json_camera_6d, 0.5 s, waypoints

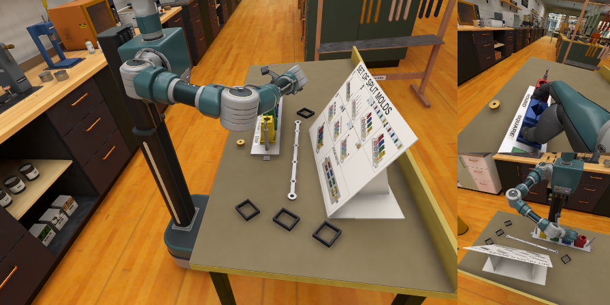R 166 -228 1107, -32 55 77, 19 -76 62, 57, tips 14 11 124, 23 83 125, 7 82 125, -10 43 56, -22 42 51. Base. Camera 1481, -14 -77 -62
{"arm": {"position": [0.166, -0.228, 1.107], "rotation": [-0.929, -0.341, -0.141, 0.186, -0.763, 0.618], "gripper": 0.057, "thumb": [0.014, 0.011, 0.124], "index": [0.023, 0.083, 0.125], "middle": [0.007, 0.082, 0.125], "ring": [-0.010, 0.043, 0.056], "little": [-0.022, 0.042, 0.051]}, "base": [0.000, 0.000, 0.000]}

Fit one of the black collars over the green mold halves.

{"arm": {"position": [0.166, -0.239, 1.095], "rotation": [-0.930, -0.343, -0.133, 0.194, -0.764, 0.615], "gripper": 0.058, "thumb": [0.015, 0.010, 0.124], "index": [0.023, 0.083, 0.125], "middle": [0.007, 0.084, 0.125], "ring": [-0.010, 0.042, 0.061], "little": [-0.021, 0.039, 0.056]}, "base": [0.000, 0.000, 0.000]}
